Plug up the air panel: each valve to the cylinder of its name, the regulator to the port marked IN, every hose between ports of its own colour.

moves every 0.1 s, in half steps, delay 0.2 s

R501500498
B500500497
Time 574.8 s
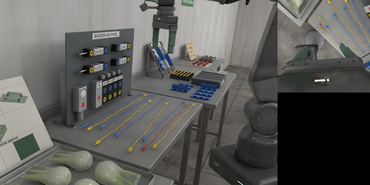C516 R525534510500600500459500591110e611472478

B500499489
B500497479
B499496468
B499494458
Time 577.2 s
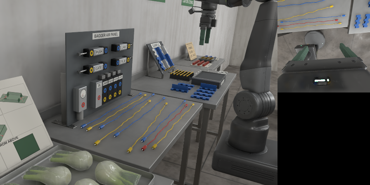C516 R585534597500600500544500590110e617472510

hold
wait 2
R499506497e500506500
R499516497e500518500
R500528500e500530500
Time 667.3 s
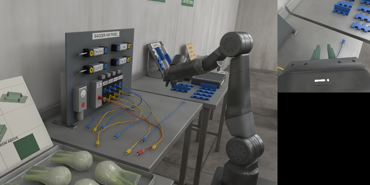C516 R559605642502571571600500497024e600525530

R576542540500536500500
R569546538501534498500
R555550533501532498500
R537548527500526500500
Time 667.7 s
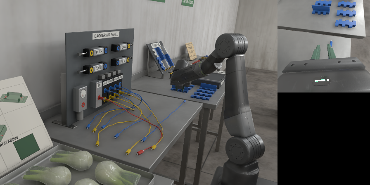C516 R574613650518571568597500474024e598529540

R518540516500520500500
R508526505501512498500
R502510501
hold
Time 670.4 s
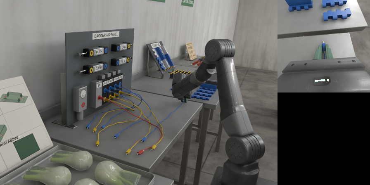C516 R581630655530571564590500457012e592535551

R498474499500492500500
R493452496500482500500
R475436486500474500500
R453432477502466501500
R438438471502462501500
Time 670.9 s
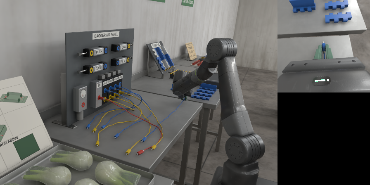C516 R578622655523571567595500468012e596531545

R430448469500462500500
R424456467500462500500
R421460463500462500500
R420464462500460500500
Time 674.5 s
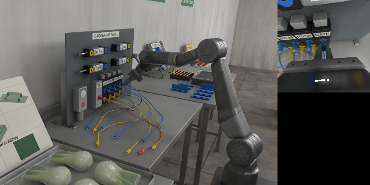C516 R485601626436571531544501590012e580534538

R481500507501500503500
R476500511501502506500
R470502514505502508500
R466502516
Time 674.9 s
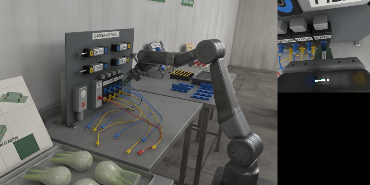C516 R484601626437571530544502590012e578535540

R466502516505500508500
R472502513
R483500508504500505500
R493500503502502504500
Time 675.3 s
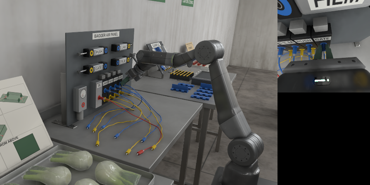C516 R483601627436571530544501590012e577536540

R498500499502502501500
R502498497500500500500
R502498497
hold
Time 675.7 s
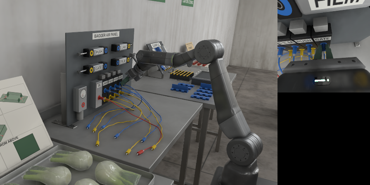C516 R483601627437571531544501590012e578535540

hold
hold
R505498496
hold
R506498494
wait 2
R506498494500500500512
hold
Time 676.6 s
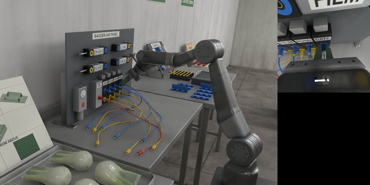C516 R483601627436571531544501590012e578535539

hold
hold
R509490494500496500500
R521476485500490500500
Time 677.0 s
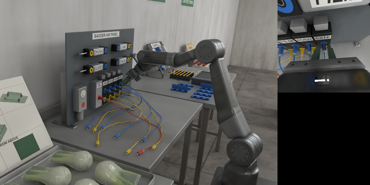C516 R483601626436571531544501590024e579535539

R531464468500480500500
R529460445500470500500
R518464428500466500500
R504474417500464500500
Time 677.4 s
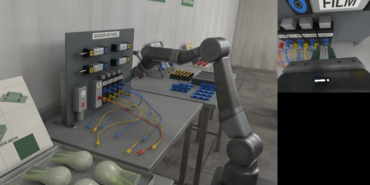C516 R488594619433571521531501595024e585531536

R494486410500462500500
R490492410500462500500
R489496411500462500500
R485500409498462499500
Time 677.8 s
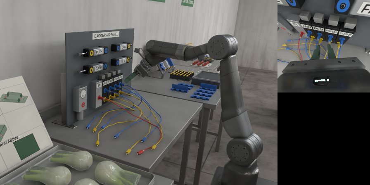C516 R487591599429571500500500600024e589528531

R484506411498462499500
R481508411500462500500
R480510413500462500500
R480512413500462500500
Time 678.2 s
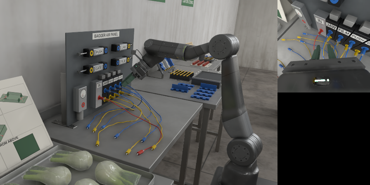C516 R484592582432571482476501597024e589528528

R481512416500464500500
R482514414499464502500
R482516414499462502500
R482516414500462500500
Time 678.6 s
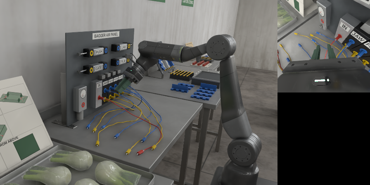C516 R479596561440571462447500585024e585529526

R481518416500462500500
R481520416500462500500
R483520417500464500500
R484520415500464500500
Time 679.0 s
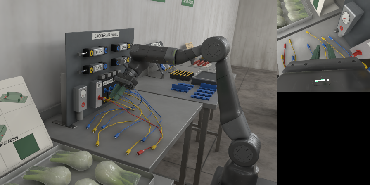C516 R474599545452571448427500569024e578531525

R484522418500462500500
R484524418500462500500
R484526418497464501500
R486528419499464502500
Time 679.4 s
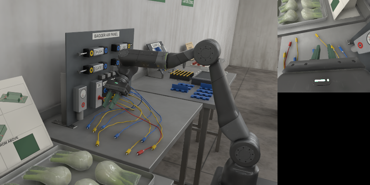C516 R470605527468571437411500546024e569535523

R486534422500462500500
R488538423500462500500
R492544432500464500500
R496548445500468500500
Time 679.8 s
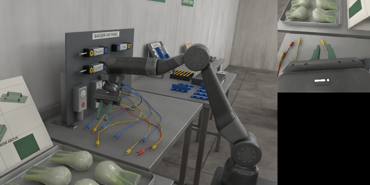C516 R467612510487571431402500519024e558541519

R499546461500474500500
R501538477500480500500
R504524491499488502500
hold
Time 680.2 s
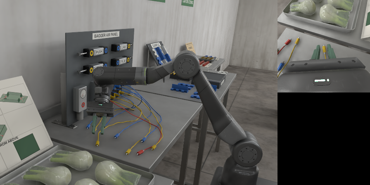C516 R466623500502571430400501497024e549547516

R502500501500500500500
R502498501
hold
hold
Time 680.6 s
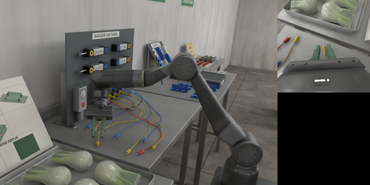C516 R466624500503571429400500496024e548548516

hold
R501498503
hold
R501498503
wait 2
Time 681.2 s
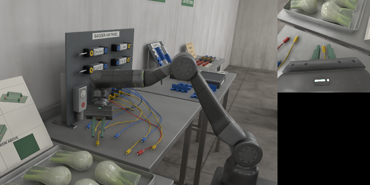C516 R466623501503571429400500496024e548548516

R504512501500496500500
R504528501
R503532499500496500500
R503526499
R502514501
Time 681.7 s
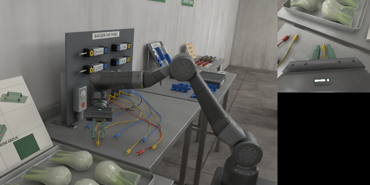C516 R466627501504571429400501494024e546550517

hold
hold
R503498499
R503498499500500500476
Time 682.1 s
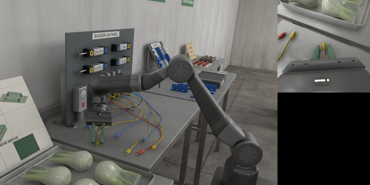C516 R466630501505571430400501494024e546551517

hold
hold
hold
hold
hold
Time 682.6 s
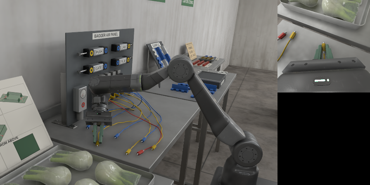C516 R466630501505571430400501493012e546551517

R502494501500502500500
R502474504500508500500
R503450509499514502500
R512430529499524502500
R519424551500532500500
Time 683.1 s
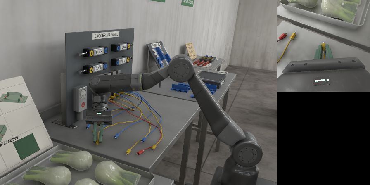C516 R466627501502571429400501498012e549548517

R526426570500536500500
R530434579500536500500
R532442586500536500500
R534448587500538500500
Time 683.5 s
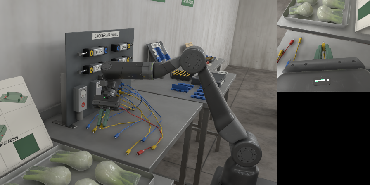C516 R470611513485570431402500522012e563538521

R536450588500538500500
R538452589501538498500
R538456589501536498500
R539458590502536501500
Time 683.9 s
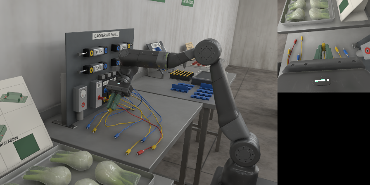C516 R478599535464570439414501552012e577531524

R539460590502538501500
R539458590500538500500
R538460592500536500500
R539464594500536500500
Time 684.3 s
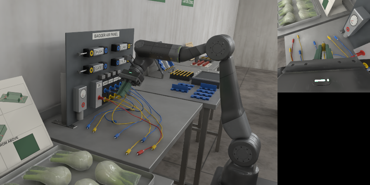C516 R486591552450570450430500571012e588527525

R537464593501538498500
R537464593501538498500
R537464593502538501500
R535466597502538501500
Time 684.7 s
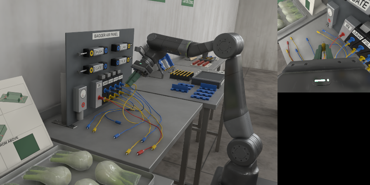C516 R495582576437571468455501589012e594526526

R533468596500538500500
R530468596500538500500
R527468598500538500500
R524470599502538501500
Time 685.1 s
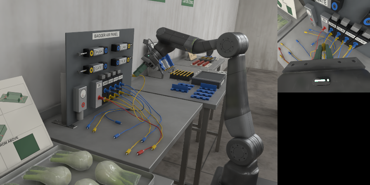C516 R502575597430571487482501598012e597525528

R520472601503538499500
R515472601501538498500
R504476603500538500500
R495480602502536501500
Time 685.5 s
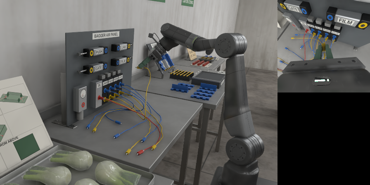C516 R506569617430571505507500600012e595527535

R478490593502534501500
R464498577502532501500
R461504549502526501500
R466506523502518501500
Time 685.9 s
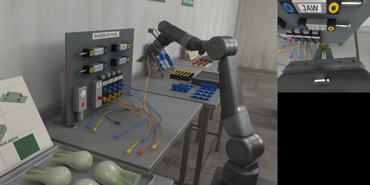C516 R504567638433571523533501594012e587533545

R481504507
hold
R502498497500500500500
hold
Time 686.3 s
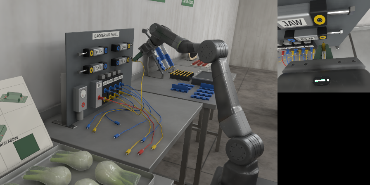C516 R498568644436571530543500590012e584535546

hold
R490498501
R482498502
R481500504
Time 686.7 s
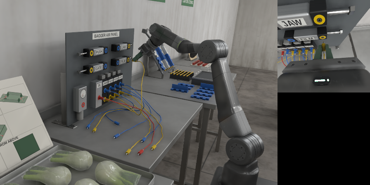C516 R498568644436571530543500590012e583536547

R486498503
R487498506
R487498506
R481498507502500504500
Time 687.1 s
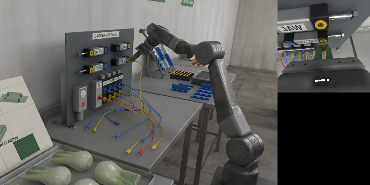C516 R494568645436571530543500590012e580538549

R475498510503502507500
R470500514505502508500
R463500516506500509500
R464500515505500510500
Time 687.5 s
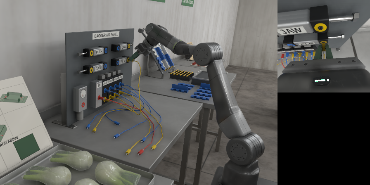C516 R493568646437572530544501590012e578540551

R470502514
R494502501500500500500
hold
hold
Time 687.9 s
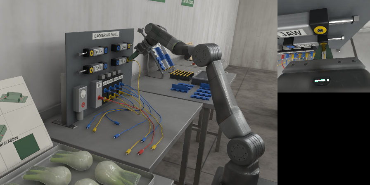C516 R492568646436571530543501590012e578540551

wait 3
R493502500
R496502499
R498502499
R499502497
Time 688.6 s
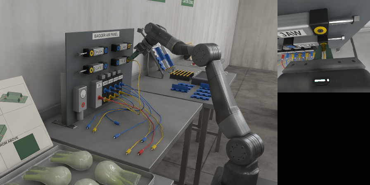C516 R492568646437571529543501590012e578540551

R501500496500500500518
hold
hold
R501500498
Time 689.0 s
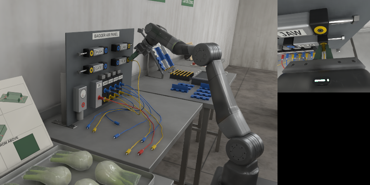C516 R492568646436571530543501590012e578540551

R505496496
R514482485500494500500
R525470469500486500500
R513474439502476501500
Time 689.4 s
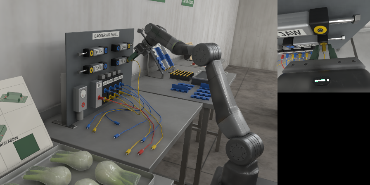C516 R492568646436571529543501590030e579539550

R492490409502468501500
R473508394500462500500
R469522394500462500500
R465532396500462500500
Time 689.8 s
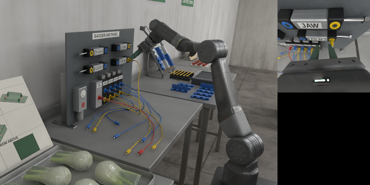C516 R493565631431571517524501597030e584534543

R467534397500462500500
R468538398500462500500
R469542401500462500500
R471544402500462500500
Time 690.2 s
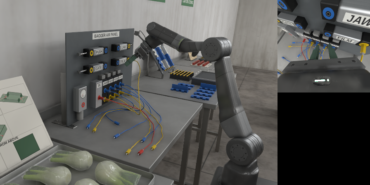C516 R485572609429571497496500600030e585531537

R471544402499462502500
R471544402499462502500
R471546402500462500500
R471548402500462500500
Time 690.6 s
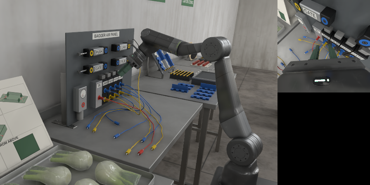C516 R478582588433570477468500595030e582532534

R471548405500462500500
R471548405500462500500
R470548407500462500500
R469552408500462500500
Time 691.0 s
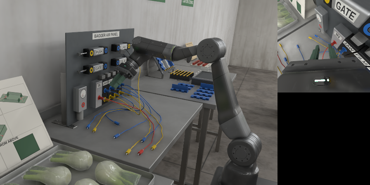C516 R471593567442570459442500582030e575534532

R468552410500462500500
R469556413500462500500
R468562417500462500500
R473568428500464500500
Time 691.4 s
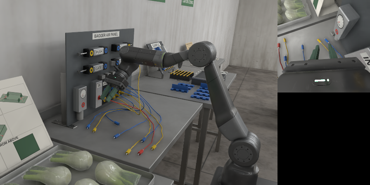C516 R464604547456571444421500562030e564539530

R479570441500468500500
R487558461500474500500
R495542478500482500500
R499522490499490502500
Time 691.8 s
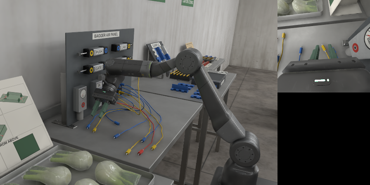C516 R458619533472571435408500539030e552548530

hold
hold
hold
R502514504500498500500
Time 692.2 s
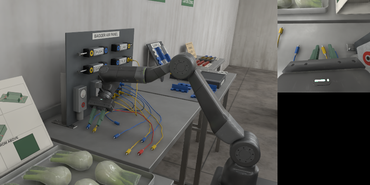C516 R457624531476570433406500533030e550550530

R504528505500494500500
R504530505
R502524501
R503514499
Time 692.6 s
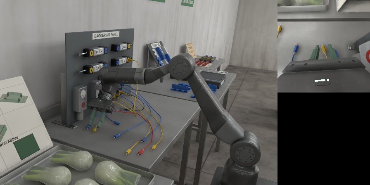C516 R457628532478571433405500531030e548552531

hold
hold
R501498498500500500470
hold
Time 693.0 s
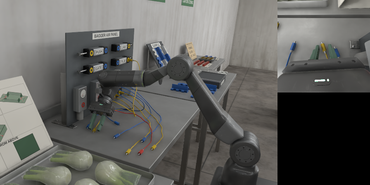C516 R458630532478571433405500531030e548552531

hold
hold
hold
hold
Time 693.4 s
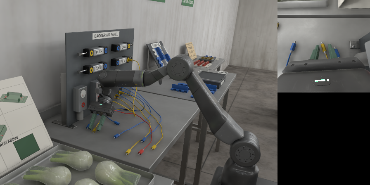C516 R458630532478571433405500531012e548552531

R503496499
R507474500500506500500
R514448504500514500500
R523428520500524500500
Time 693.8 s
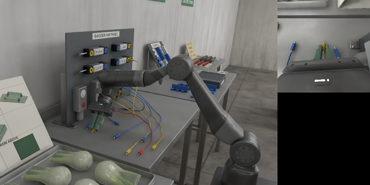C516 R458627532476570433406500534012e549551531

R528418537500530500500
R531416556500534500500
R535422568500536500500
R535428575500536500500
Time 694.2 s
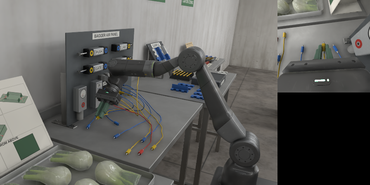C516 R463612539463571439415500552012e562540529

R537432579500536500500
R537436582500538500500
R539438583500538500500
R538440584502536501500
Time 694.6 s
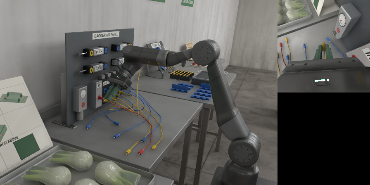C516 R472595559446570454435500576012e575533530

R538442584501536498500
R540442586501538498500
R539442587500538500500
R539442587502538501500
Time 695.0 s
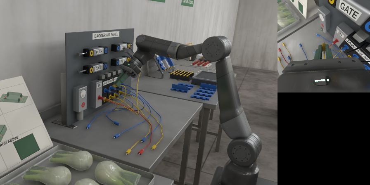C516 R479584575437571468456500590012e584530530

R539446587502538501500
R540444588500538500500
R540444588500536500500
R539446587500536500500
